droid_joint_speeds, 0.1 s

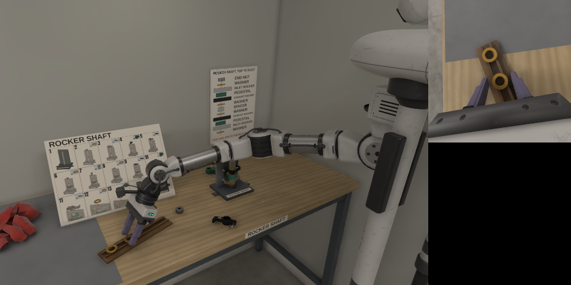R joints -23 79 -93 64 -91 53 -17, 582 633 28, -9 49 -86, 98 19 0, 48. Torso joints 687. Base. Camera -204 735 654, 83 -42 -38, -45 -89 1

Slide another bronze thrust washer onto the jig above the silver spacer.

[0.00, 0.00, 0.00, 0.00, 0.00, 0.00, 0.00, 0.77, 0.000, 0.000, 0.000, 0.00]
